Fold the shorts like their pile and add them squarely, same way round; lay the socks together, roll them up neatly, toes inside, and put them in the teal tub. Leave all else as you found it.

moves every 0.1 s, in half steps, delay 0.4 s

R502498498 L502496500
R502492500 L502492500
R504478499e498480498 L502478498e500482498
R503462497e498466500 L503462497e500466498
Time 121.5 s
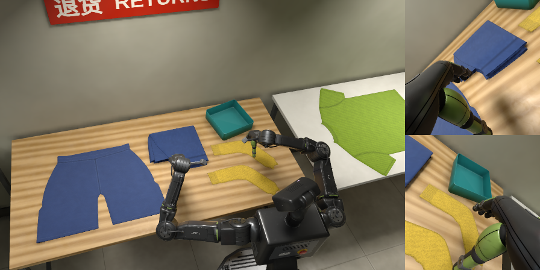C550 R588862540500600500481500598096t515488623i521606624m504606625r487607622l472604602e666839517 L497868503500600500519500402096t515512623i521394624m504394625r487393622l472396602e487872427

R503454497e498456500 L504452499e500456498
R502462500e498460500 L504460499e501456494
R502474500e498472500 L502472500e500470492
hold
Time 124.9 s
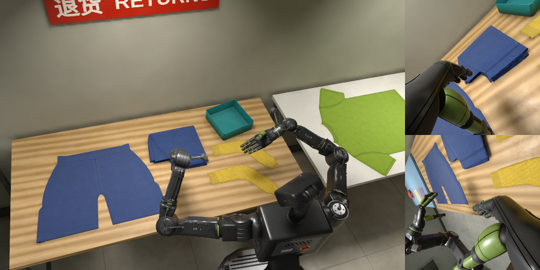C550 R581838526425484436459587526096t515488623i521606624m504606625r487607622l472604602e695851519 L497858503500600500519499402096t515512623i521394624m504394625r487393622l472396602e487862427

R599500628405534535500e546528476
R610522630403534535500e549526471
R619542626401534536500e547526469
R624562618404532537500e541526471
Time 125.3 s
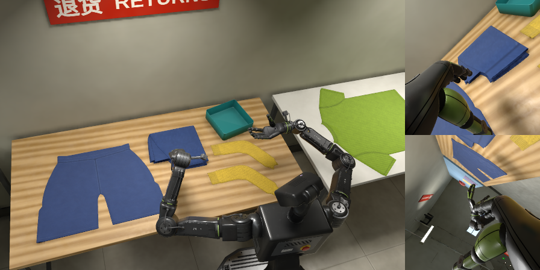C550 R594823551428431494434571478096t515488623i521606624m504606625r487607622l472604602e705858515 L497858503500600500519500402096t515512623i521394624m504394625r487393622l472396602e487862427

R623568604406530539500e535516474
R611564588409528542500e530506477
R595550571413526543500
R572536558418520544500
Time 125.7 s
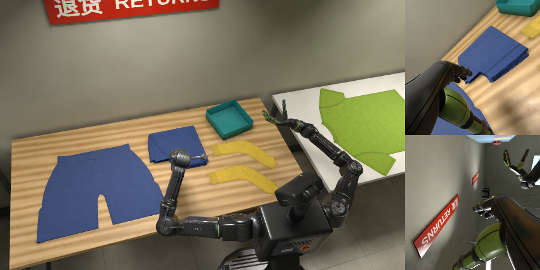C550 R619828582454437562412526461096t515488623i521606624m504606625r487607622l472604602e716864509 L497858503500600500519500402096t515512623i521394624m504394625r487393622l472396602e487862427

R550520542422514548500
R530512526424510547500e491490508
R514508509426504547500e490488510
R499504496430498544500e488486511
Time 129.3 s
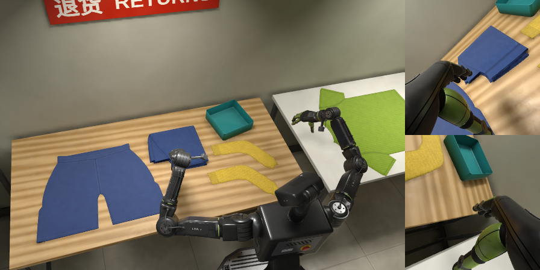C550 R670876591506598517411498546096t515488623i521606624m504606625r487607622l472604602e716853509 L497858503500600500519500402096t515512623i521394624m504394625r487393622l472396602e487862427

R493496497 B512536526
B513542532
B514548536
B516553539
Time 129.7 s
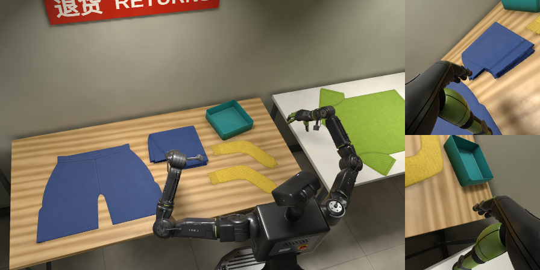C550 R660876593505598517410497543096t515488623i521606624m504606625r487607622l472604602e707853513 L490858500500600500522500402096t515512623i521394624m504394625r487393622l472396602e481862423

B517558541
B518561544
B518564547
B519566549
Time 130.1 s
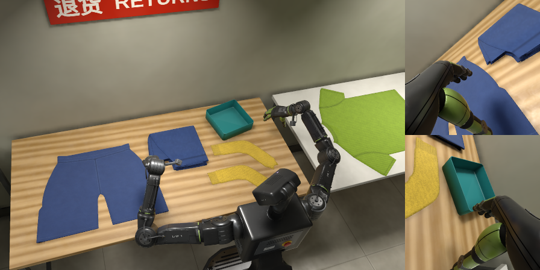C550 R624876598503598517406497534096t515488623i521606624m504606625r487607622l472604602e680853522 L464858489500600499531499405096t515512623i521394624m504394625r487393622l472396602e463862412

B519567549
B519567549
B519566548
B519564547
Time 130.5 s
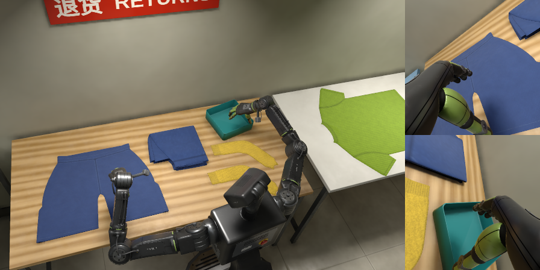C550 R573876598501598517402498521096t515488623i521606624m504606625r487607622l472604602e638853531 L429858469500600500544499410096t515512623i521394624m504394625r487393622l472396602e438862393

B518562545
B517559543
B516555540
B515549537
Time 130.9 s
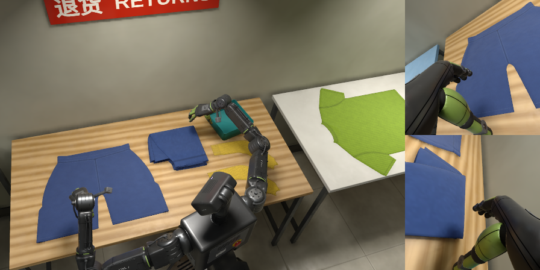C550 R516876591499598517400498506096t515488623i521606624m504606625r487607622l472604602e591853534 L393858442500600500557500418096t515512623i521394624m504394625r487393622l472396602e414862367

B514544533
B512538528
B510532523
B507524518
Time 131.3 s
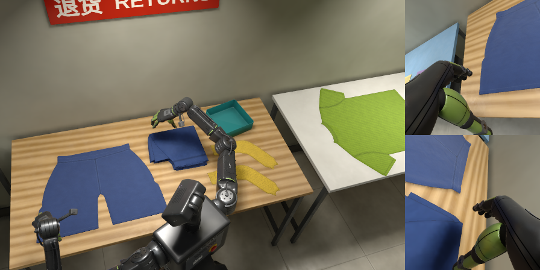C550 R467875577497598517400498493096t515488623i521606624m504606625r487607622l472604602e550853531 L365858413501600500567500426096t515512623i521394624m504394625r487393622l472396602e396862342

B505517513
B503510507
hold
hold
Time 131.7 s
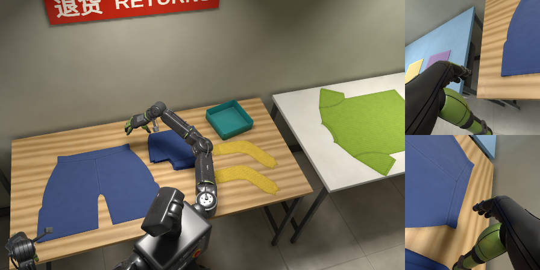C550 R436876565495598517401498484096t515488623i521606624m504606625r487607622l472604602e522853526 L349858392501600500573499432096t515512623i521394624m504394625r487393622l472396602e385862325

hold
hold
hold
hold
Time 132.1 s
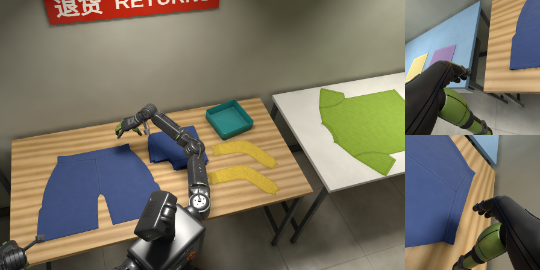C550 R427875560495598517402498482096t515488623i521606624m504606625r487607622l472604602e514853524 L345858385501600500575500434096t515512623i521394624m504394625r487393622l472396602e383862319

hold
hold
R502502500r500499500 L516498515500506500500r500501500e497496505
R500504500t500501500r500498500l500499501 L529498529500514500500t500499500i500501500l500501500e495496505
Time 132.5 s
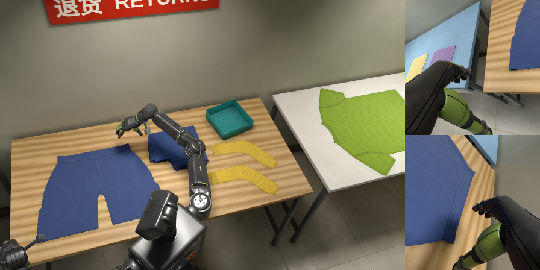C550 R428876561495598517402498482096t515488623i521606624m504606625r487607622l472604602e514853524 L345858386500600500575500434096t515512623i521394624m504394625r487393622l472396602e383862319

R500506502t500505502i500497501m500498500 L537498537500518500500t500494502i500503501m500502500r500501500e489498517
R500506502t500502501m500497500r500498500l500498501 L539498541500518500500t500498501i500502501r500502500l500501501
R500506502500498500500 L540498544500518502500l500502502
R500510500t500501500m500499500r500498500l500499501 L542500544500520500500m500502500r500502500e488498519
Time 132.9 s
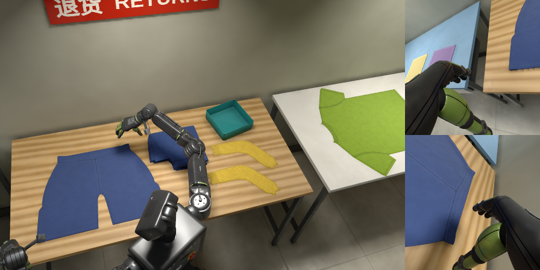C550 R428876560494598517402498482096t515488623i521606624m504606625r487606622l472604602e514853524 L346858387501600500574499433096t515512623i521394624m504394625r487393622l472396602e383862319

R500510500i500499500m500498500 L547500547500524500500l500501501
R500508500498500500500t500502500i500498500m500499500r500497500l500498501 L551498548500524500500t500499500m500501500r500502500
R498510500t500506501i500497501m500498500r500498500 L554500552502526500500t500494501i500501500m500501500r500501500e481506543
R498510500500498500500t500503500i500497500m500496500r500497500l500499501 L555502554502526500500t500498500i500502500m500503500r500502500l500501500e485494534
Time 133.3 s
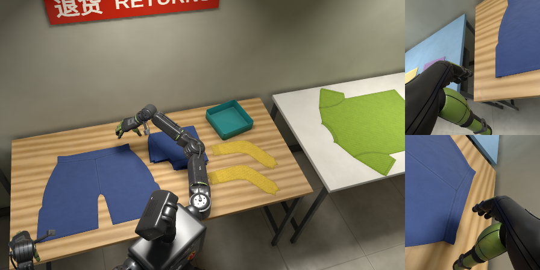C550 R427878561495598517402498481096t515491624i521603625m504604625r488604622l472602603e514854524 L354858396500600500564500423096t515509624i521397625m504396625r488396622l472397603e380862324

R498510500500498498500t500505501i500497500m500498500 L557504553500528500500t500495501i500499500m500502500l500501501e484498538
R498510500t500501500i500497499m500496500r500497500l500499500 L559504555500530500500t499500500i500498499m500503500r500503500
R498512500498498500500t500505501i500499500m500498500 L561506556502530500500i500498499r500502500
R498512502t500510501i500497501m500497500r500496500l500498501 L565504555502530500500t500500499i500499499m500503500r500503500
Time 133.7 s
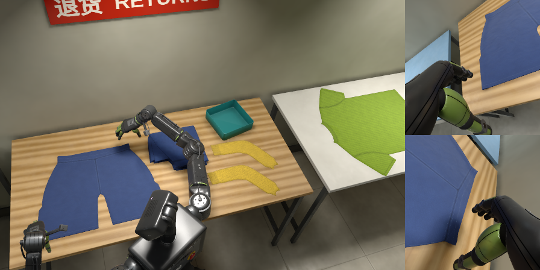C550 R427880561495599516402498481093t515494624i521601625m504602625r488601622l472599605e513855524 L364859407500600500549500413095t515507624i521399626m504397625r488398622l472398604e376863332

R498512502t500501500i500498500m500499500 L567506555500532500500t500499500l500501501
R498512500t500506500i500494500m500497500r500496500l500497502 L567508555500532500500t500498500m500503500r500503500
R498514500500498498500t500497499i500498499m500496500l500499500 L569508555500532500500l500503501
R498514500t500504500i500499500m500497500r500497500l500496502 L571508554502534500500t500496500i500493498m500501500r500502500l500503501
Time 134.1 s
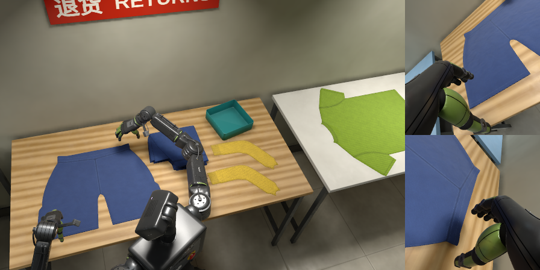C550 R426883562495599515402498480084t515498625i521597625m504598625r488598622l472597606e512856524 L377860419500600500528500404088t515505625i521403627m504400625r488400622l472399604e372863342

R498514500t500499499i500499500m500496500l500498501 L573510554502536500500t501486501i500499500m500503500l500502501
R496512501498498500500t500505500i500496500m500498500r500497500l500498501 L575512551500534500500t500497500i500503498m500503500r500503500l500501500
R496512501t500500499i500497500m500496500 L574512549500534500500t500495500i500498499m500503500r500502500l500499500
R498514500t500506500i500497500r500497500l500498501 L574512547502536500500t500489500i500502500m500505500r500503500l500501500
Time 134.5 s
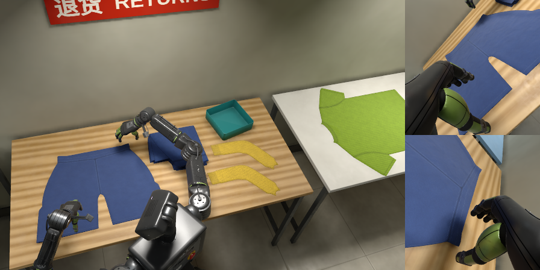C550 R425886562495599514402498479074t515504625i521592626m504595625r488594622l472595607e511857524 L392862432500600499504499400084t515503625i521405627m504403625r488403622l472402606e370865358

R498514502500498500500t500499500i500499500m500497500 L575514545502536498500t500502499i500501499m500502500
R497512503t500505500i500497500r500498500 L577514543500534500500t500504499i500504499m500502500r500503500l500502501
R496512501500498498500t500499500i500501500m499500500l500499500 L576514541500534500500t500502499i500497499m500502500
R496514501500498498500t500504500i500499500m500499500r500498500l500498500 L576514539502534500500t500492500i500499501m500504500r500503500l500502501
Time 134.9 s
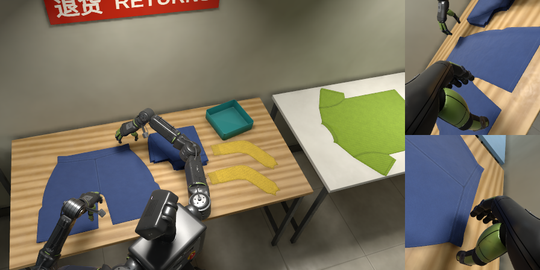C550 R424889563495599513403498478070t515506625i521590625m504592625r488591622l472592608e509859523 L406865442499600499481499402075t515496625i520406627m504406625r488405621l473406607e371866374

R496514501498498498500t500498500i500499500m500498500l500499500 L575516535502534500500t500499500i500501500m500501500
R496512501498498500500i500501500m501500500r500498500l500499500 L575518533500532500500t500496500i500506500m500501500r500502500l500502501
R496512499500496500500t500503500i500498500m500499500 L579522532500530498500t500504500i500500499
R498512498t500501500m500497500l500499500 L580524530502528498500i500503499m500502500r500502500l500502501e529496549
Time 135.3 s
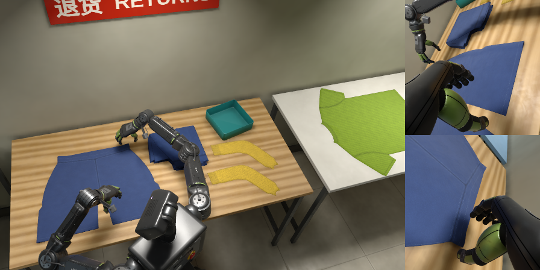C550 R423893564495599513403498477064t515509625i521587626m504589625r488588622l472590609e507860523 L422868453499600499455499411072t515495624i521407626m504409625r488408621l472407608e375868390

R498512500498498498500t500505500i500497500m500498500r500499500 L580528528502526500500t500503500i500503500e528490545
R498510500t500499500m500497500l500499500 L577532526502526500500t500501500i500505500r500502500
R498510498500498500500t500503500i500498500m500499500 L575536527502526500500t500496500i500501500l500501500
R500512498t500498500i500499500m500499500 L571538524502524500500t500492500i500502500m500502500l500501500
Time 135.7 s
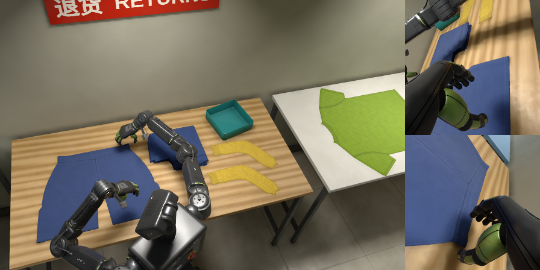C550 R422897564496599511403499474064t515508625i521588626m504588625r488586622l472588609e505861522 L441873462500600499432499427066t515490624i521409626m504412625r488411621l472409609e382870404

R500510498 L565538519500522500500t500498500m500501500r500501500l500501500e536512535
R500508498 L559538518502522498500t500495500i500505500m500503500r500502500l500501500e526496527
R500508498 L550538514502522498500t500503500i501502500m500501500e517482521
R500510498 L541538511500520500500i501502500l500501500e512474518
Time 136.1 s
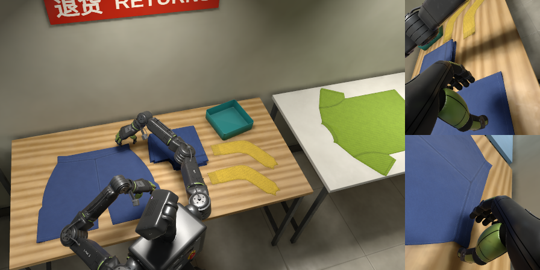C550 R422900565496599510404499473059t515511625i521585626m504585625r488586622l472587609e502862522 L459881469499600500419499442065t515493624i520412625m504413625r488413621l472411609e390870415

R499510496 L533540509500518500500e512478516
R499508496 L528538506502514500500e508488510
R500506498 L523540503502510500500e508492509
R500504498 L519542502e506490507
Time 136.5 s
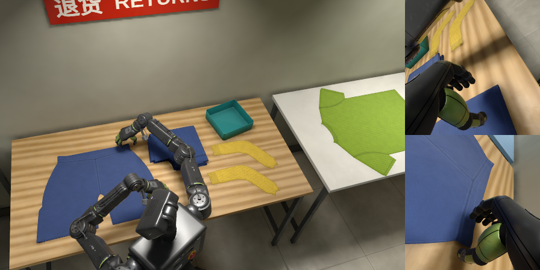C550 R422903565496599510404499473060t515510625i521584626m504585625r488586622l472587609e502863522 L472890474500600500410500457057t515487624i521416625m504416625r488415621l472413609e396869421

R499504496 L515542503500504498500e503488505
R501504496 L511538502e503492503
R502500498 L506522499500502500500e502498502
Le500500500
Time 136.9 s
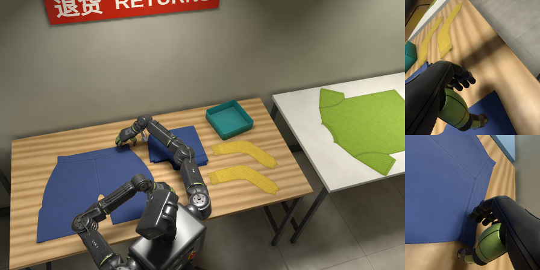C550 R422906565496599510404499473060t515510625i521584626m504585625r488586622l472587609e502864521 L478898476499600500406499466060t515491624i521416625m504415625r488415621l472413609e398866424

hold
hold
hold
hold
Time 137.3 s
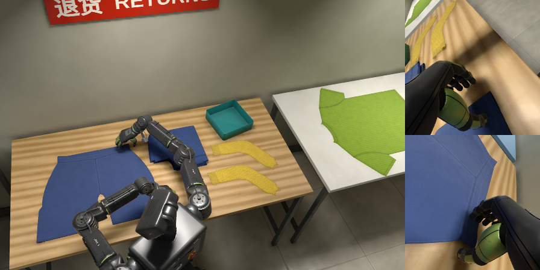C550 R422907565496599510404499473060t515510625i521584626m504585625r488586622l472587609e502864521 L481907477500600500405500469060t515491624i521416625m504415625r488415621l472413609e399864425

R499498496
R499496494 L499496496
hold
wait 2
R502500498 L500500498
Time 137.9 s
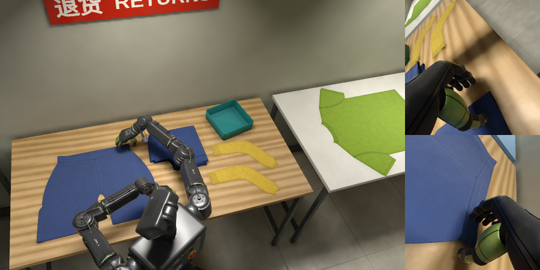C550 R421907565496599510404499473060t515510625i521584626m504585625r488586622l472587609e502864521 L481907477500600500405500469060t515491624i521416625m504415625r488415621l472413609e399864425

R502506498498500502500 L500506498502500498500
R502512498 L500514498
R500516498499500504500 L499516496502500498500
R500514498499498504500 L500514498502500498500
R502512498499498504500 L500514498502500498500
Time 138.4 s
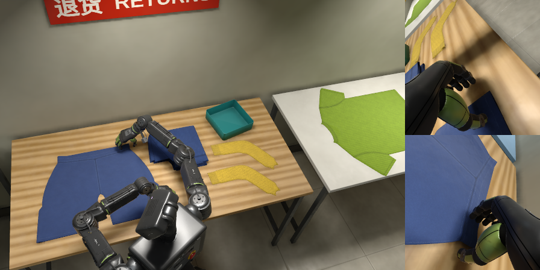C550 R421907565496599510404499473060t515510625i521584626m504585625r488586622l472587609e502865521 L480907476500600500405500469060t515491624i521416625m504415625r488415621l472413609e399864425

R502510498498500502500 L500512498502500498500
R502506498 L501508496
R500504498 L502504498
L500504498
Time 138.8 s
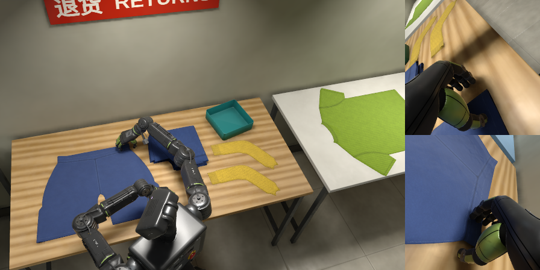C550 R421911565493599509404496472060t515510625i521584626m504585625r488586622l472587609e502867521 L480910477502600501405502469060t515491624i521416625m504415625r488415621l472413609e398867424

L500506498
Lt501499500
R500506498
Rt499500499
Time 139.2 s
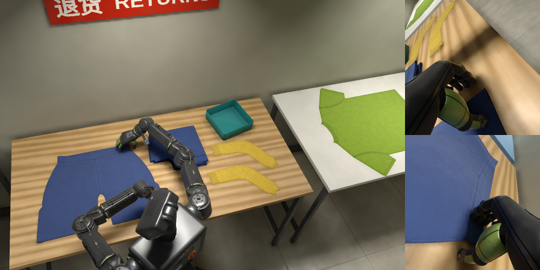C550 R421912565492599508404495472060t515509625i521584626m504585625r488586622l472587609e502868521 L481912476503600501405503469061t515491624i521416625m504415625r488415621l472413609e398868423

hold
hold
L500504498
Lt501498500
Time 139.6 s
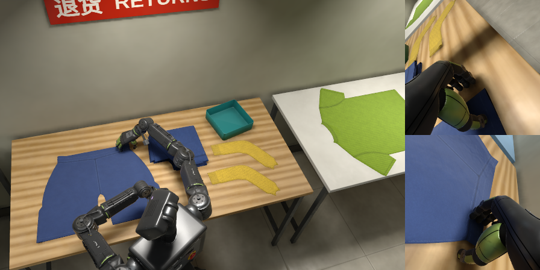C550 R421912565493599508404495472061t515509625i521584626m504585625r488586622l472587609e501868521 L481913476502600501405502469061t514491624i521416625m504415625r488415621l472413609e398868423

Rt500501501
Rt499502501i501501500
Lt502498501
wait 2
L500504498
R500504498502500498500 L500504498500500500500
R500504498501500496500t499502500 Lt502498500
R500504498501500496500i499500500 L500504498498500502500
R502504498501500496500
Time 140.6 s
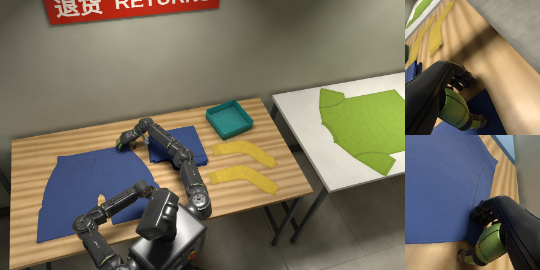C550 R421912565493599508404495472061t515509624i522584625m504585625r488586622l472587609e501868521 L481913476502600501405502469061t515491625i521416625m504415625r488415621l472413609e399868423

Rt501500500 Lt501498500
R502506498t501499500
hold
R502506498502500498500 L501504496
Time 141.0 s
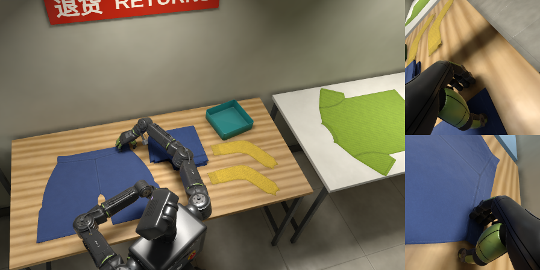C550 R421912565495599509404498472059t514510624i521584625m504584625r488586622l472587609e500867520 L480913477500600500405500469060t516490625i521416625m504415625r488415621l472413609e399868424

Ri500501500
hold
L500504498t501498500
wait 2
Rt500501500i500499500r500495500l500496500 Lr500504500l500504500
Rt500505500i500497500m500499500r500493500l500494500 Lt500494500i499503500m500501500r500506500l500506500
Rt500503500m500497500r500497500l500498500 Lt500497500i500503500m500504500r500503500l500502500
Rt500506500i500496500m500498500r500497500l500497500 Lt500492500i500504500m500502500r500503500l500502500
Rt501512499i500492500m500496500r500497500l500497500 Lt500497500i500501500m500502500r500499500l500498500
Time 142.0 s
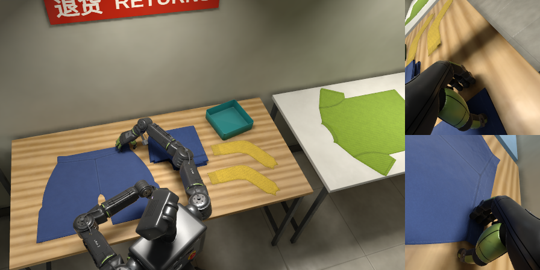C550 R421912565495599509404498472059t515510624i521584625m504584625r488585622l472587609e500867520 L480913477500600500405500469060t515491624i521416625m504415625r488415621l472414609e399868424

Rt501515498i500491499m500495499r500496500l500496500 L502506498t500492500i500504500m500501500r500504500l500504500
Rt500499500i500499500m500499500r499500500l500501500 L502504498t500497500i500501500m500503500r499500500l500500499
Rt499492501i500499501m500499501r500502500l500503500 Lt501494500i500503500m500502500r500504500l500504500
R504506501i500500501m500500501r500503500 Lt500497500i500499500r500498500l500498500
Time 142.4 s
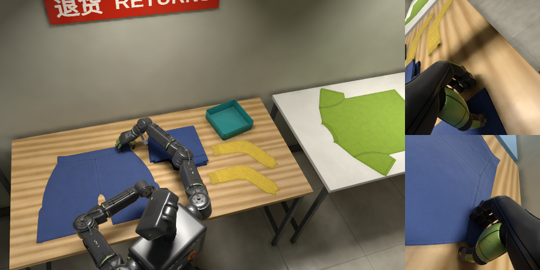C550 R421912565495599509404498472053t515515624i521582625m504582625r488580622l472581609e500867520 L480913476500600500405500469056t515489624i521419625m504418625r488420621l472418609e399867424

Lt501494500i500503500m500501500r500504500l500504500
Rt500501500r500497500l500496500 Lt501496500i500501500m500502500r500499500l500499500
R504508499t500501500i500497500m500497500r500498500l500498500 Lt501494500i500503500r500505500l500505500
Rr500499500 Lt501496500i500499500r500498500l500498500
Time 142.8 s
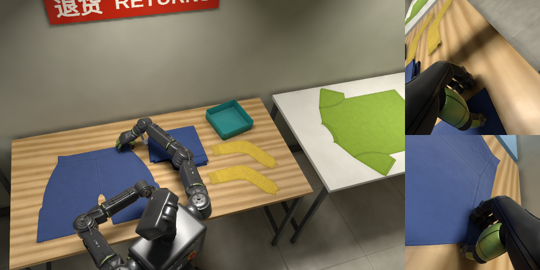C550 R421912565495599509404498472048t515517624i521580625m504580625r488579622l472581609e500867520 L480913476500600500405500469053t515488624i521422625m504420625r488422622l472420609e399867424

Ri500497500 Lt501493500i500503500m500501500r500505500l500505500
Ri500499500r500498500l500498500 L502506498t501495500i500501500m500502500r500499500l500499500
R504506499t500505499i500497499m500498499r500495500l500495500 Lt501493500i500504500r500505500l500504500
Rt500502500i500497500m500498500r500499500l500499500 L502504498t501497500i500501500m499500500r499500500l501500500
Rt500504500m500498500r500497500l500497500 Lt501490499i500504499m500502499r500504500l500504500
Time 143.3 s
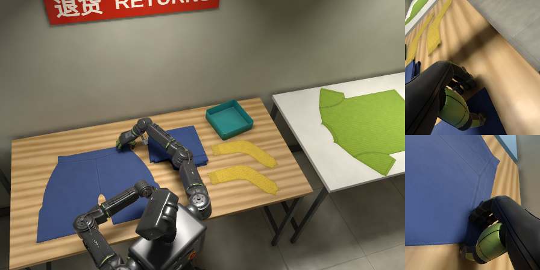C550 R421912565495599509404498472048t515516625i521579625m504579626r488578622l472579609e500867520 L480913476500600500405500469050t514488624i521424625m504422625r488424622l472422609e399867424

Rt500501500i500496500m500497500r499500500l500501500 Lt500494500i500499500m500502500r500498500l500498500
R506508501t500504500i500498500m500499500r500497500l500497500 Lt500497500i500501500m500501500r500502500l500502500
Rt500509498i500495499m500497499r500497500 Lt501493499i500503500m500501500r500504500l500504500
Rt501511498i500493499m500496499 Lt501496500i500499500r500498500l500499500
